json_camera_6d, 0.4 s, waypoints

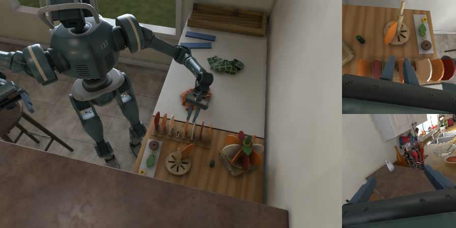R -484 17 728, 58 71 -40, -81 55 -20, 110. L 100 24 1184, -28 90 33, -88 -38 27, 20. Base. Camera 1967, 0 -58 -81
{"right": {"position": [-0.484, 0.017, 0.728], "rotation": [-0.074, -0.443, -0.893, -0.811, 0.548, -0.204], "gripper": 0.110}, "left": {"position": [0.100, 0.024, 1.184], "rotation": [-0.373, 0.218, -0.902, -0.884, -0.378, 0.274], "gripper": 0.020}, "base": [0.000, 0.000, 0.000]}

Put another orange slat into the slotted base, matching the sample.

{"right": {"position": [-0.484, 0.017, 0.728], "rotation": [-0.075, -0.443, -0.893, -0.811, 0.548, -0.204], "gripper": 0.110}, "left": {"position": [0.095, -0.016, 1.241], "rotation": [-0.231, 0.323, -0.918, -0.961, -0.220, 0.165], "gripper": 0.020}, "base": [0.000, 0.000, 0.000]}
